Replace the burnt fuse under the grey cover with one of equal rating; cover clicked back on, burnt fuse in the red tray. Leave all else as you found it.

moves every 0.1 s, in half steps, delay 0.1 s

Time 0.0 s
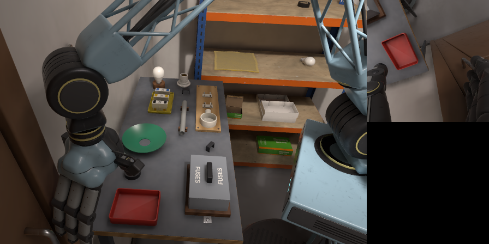C538 R462621333501600500456500410152t500408676i530590678m500590678r470590678e552494377

hold
R507500505
R516502512
R530506524
R545510534
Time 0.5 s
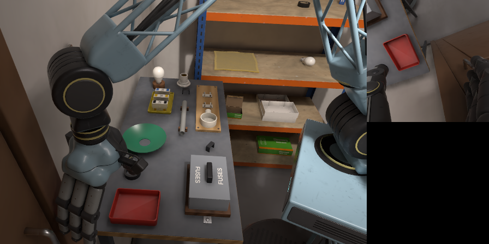C538 R464622335501600500456500410152t500408676i530590678m500590678r470590678e553493377

R553512541
R555510540
R545508534
R532506523
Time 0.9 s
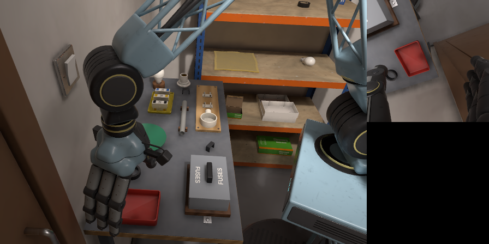C538 R475624343500600500456500410152t500408676i530590678m500590678r470590678e561489379

R519504512
hold
R501500502
hold
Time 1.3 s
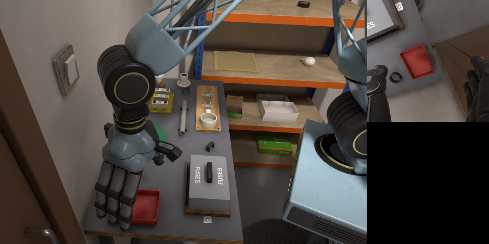C538 R478625345500600500456500410152t500408676i530590678m500590678r470590678e565487380

hold
Ri500503499r500503499
Ri500513494r500513494
Ri500520490r500520490
Ri500527483r500527483
